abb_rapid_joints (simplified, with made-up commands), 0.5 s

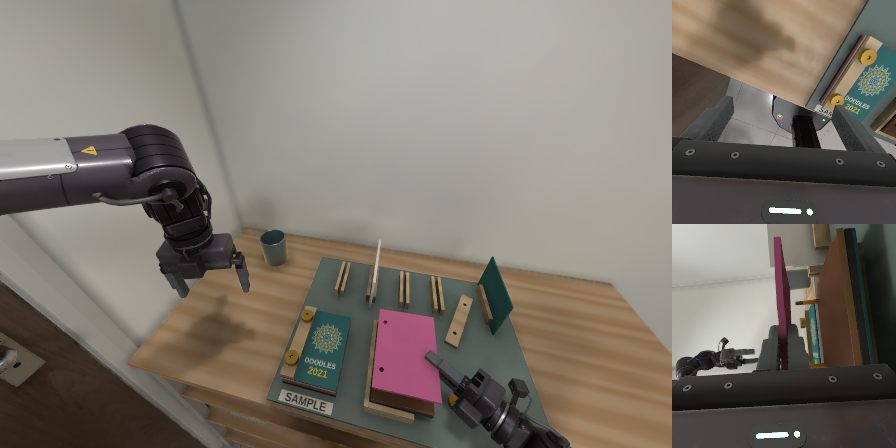R joints 41 83 -124 118 66 22 -36, 359 -236 120, 81 58 -1, -1 0 -100, 7. L joints 133 37 -126 104 -74 30 151, 481 198 264, 0 0 -100, 0 -100 0, 110. Torso joints 831. Base. Camera 141 -11 659, 80 -9 -60, -11 -99 0
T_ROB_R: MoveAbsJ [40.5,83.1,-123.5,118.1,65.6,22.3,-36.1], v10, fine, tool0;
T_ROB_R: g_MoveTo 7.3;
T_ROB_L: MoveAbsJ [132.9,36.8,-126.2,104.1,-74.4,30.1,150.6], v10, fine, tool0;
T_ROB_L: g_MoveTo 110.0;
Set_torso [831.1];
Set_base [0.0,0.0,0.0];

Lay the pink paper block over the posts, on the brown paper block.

T_ROB_R: MoveAbsJ [39.4,80.8,-123.4,115.3,67.3,22.5,-34.7], v30, fine, tool0;
T_ROB_R: g_MoveTo 0.3;
Set_base [-0.2,-0.1,0.0];
